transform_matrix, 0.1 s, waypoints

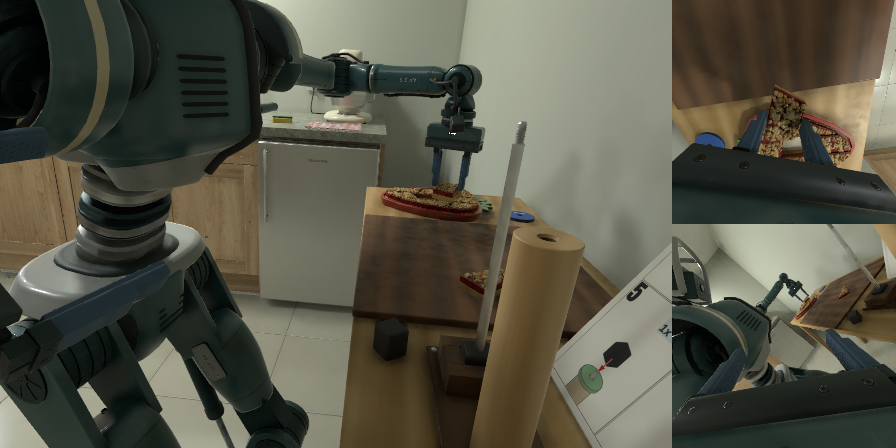R 181 -292 221, 17 98 0, 79 -14 -60, 110. L 402 445 93, 0 0 -100, -98 22 0, 45. Base. Camera 397 -499 314, -23 91 -34, 96 26 5
right matrix: 0.589 0.789 0.174 0.181 -0.104 -0.139 0.985 -0.292 0.801 -0.598 0.001 0.221; gripper: 0.110
left matrix: -0.221 -0.975 0.000 0.402 -0.975 0.221 0.000 0.445 0.000 0.000 -1.000 0.093; gripper: 0.045
base: 0.000 0.000 0.000

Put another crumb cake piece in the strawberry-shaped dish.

right matrix: 0.589 0.789 0.174 0.182 -0.104 -0.139 0.985 -0.291 0.801 -0.598 0.001 0.221
left matrix: 0.082 -0.997 0.000 0.396 -0.997 -0.082 0.000 0.460 0.000 0.000 -1.000 0.093; gripper: 0.041
